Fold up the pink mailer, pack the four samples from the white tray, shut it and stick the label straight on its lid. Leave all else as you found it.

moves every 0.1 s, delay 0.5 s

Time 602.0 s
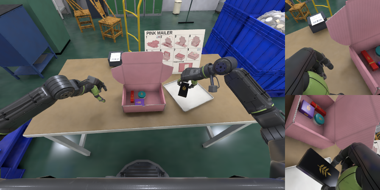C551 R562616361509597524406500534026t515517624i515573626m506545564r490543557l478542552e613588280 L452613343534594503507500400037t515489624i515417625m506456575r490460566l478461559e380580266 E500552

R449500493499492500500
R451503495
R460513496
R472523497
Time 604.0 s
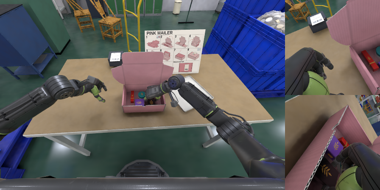C551 R517642354498597526400500494026t514518624i515573625m506545564r490543556l478542552e589602290 L452613343534594503507500400037t515489624i515417625m506456575r490460566l478461559e381580266 E500552

Rt500495500i500504500
hold
Rt500499500i500504500m500499503r500499502l500499501
Rm500500506r500498506l501498504
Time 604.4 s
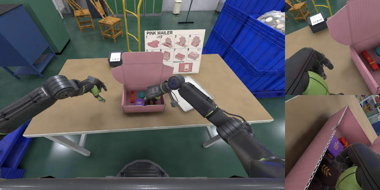C551 R517642354498597526400500494027t514517624i515573626m506545563r490543556l478542551e589602289 L452613343534594503507500400037t515489624i515417625m506456575r490460566l478461559e381580266 E500552

Rt501501500m500500506r500499504l500499503
Rm500500505
Rr500500502l500500502
R500499499
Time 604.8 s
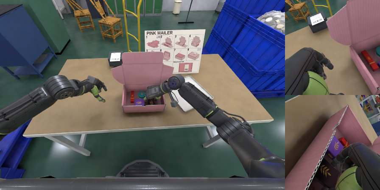C551 R517642354498597526400500494033t514513624i515577626m506545564r490543556l478542552e589602289 L452613343534594503507500400037t515489624i515417625m506456575r490460566l478461559e381580266 E500552

hold
Rt500505500i500495500m500500503r500499504l501499503
hold
Rt500505500i500494500
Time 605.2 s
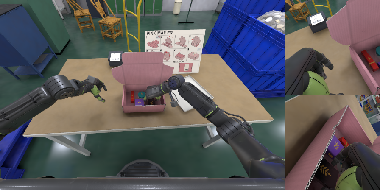C551 R517642354498597526400500494033t515513624i515580626m506544570r490542560l478541555e589602289 L452613343534594503507500400037t515489624i515417625m506456575r490460566l478461559e381580266 E500552

Rt500504500i500495500
hold
Rt500509499i501490498m500500498r500500498l500500499
Rt501516497i502484496m500500497r500500497l501500497
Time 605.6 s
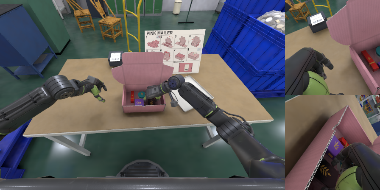C551 R517642354498597526400500494032t515514624i515579626m506544572r490541563l478540557e589602290 L452613343534594503507500400037t515489624i515417625m506456575r490460566l478461559e381580266 E500552

Rt501517497i502483496m500500497
Rt501519496i502482496m500500497r500500497l501501497
Rm500500497r500500497
Rm500500497l500500498
Rm500500497r500500497l500500498
hold
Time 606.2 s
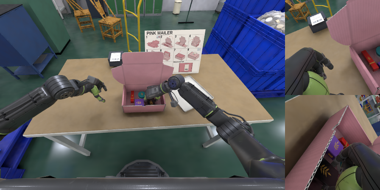C551 R517642354498597526400500494025t515518624i515573625m506544572r490540564l479539558e589602290 L452613343534594503507500400037t515489624i515417625m506456575r490460566l478461559e381580266 E500552

Rm500500497r500501497l500501498
hold
Rm500500497l500501498
R501498501m500501498r499501499
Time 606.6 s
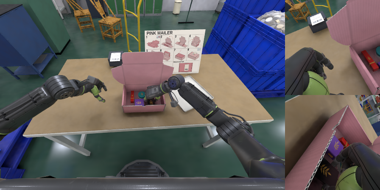C551 R517642354498597526400500494025t515519624i515573625m506544568r490540560l479540554e589602290 L452613343534594503507500400037t515489624i515417625m506456575r490460566l478461559e381580266 E500552

R501498504
R501498506
R501499507r500501499
R501499507
R500499505
R501499502
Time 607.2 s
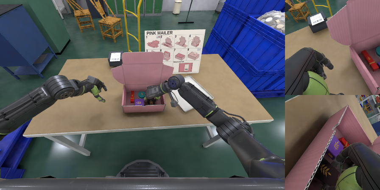C551 R517642354498597526400500494025t515519624i515573625m506544564r490541557l478541551e589602290 L452613343534594503507500400037t515489624i515417625m506456575r490460566l478461559e381580266 E500552

R501499500
hold
hold
Rt501513498i502486498
